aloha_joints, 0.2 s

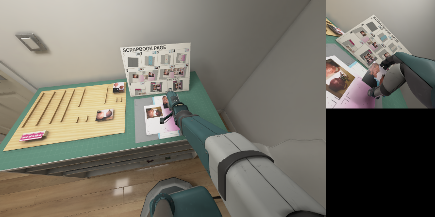R joints -87 19 115 -20 0, 78 626 78, 3 48 -88, 5 88 48, 72, tips 15 3 124, 21 90 125, 4 91 125. Torso joints 485. Base. Head 77 55. Camera -44 243 576, 13 56 -82, 98 -22 0
[-1.517, 0.337, 2.007, -0.350, 0.001, 0.75, 0.015, 0.003, 0.124, 0.021, 0.090, 0.125, 0.004, 0.091, 0.125, 0.485, 0.000, 0.000, 0.000, 1.349, 0.959]

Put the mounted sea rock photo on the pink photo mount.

[-1.516, 0.352, 1.908, -0.111, 0.001, 0.73, 0.015, 0.004, 0.124, 0.021, 0.088, 0.125, 0.004, 0.090, 0.125, 0.485, 0.000, 0.000, 0.000, 1.348, 0.959]
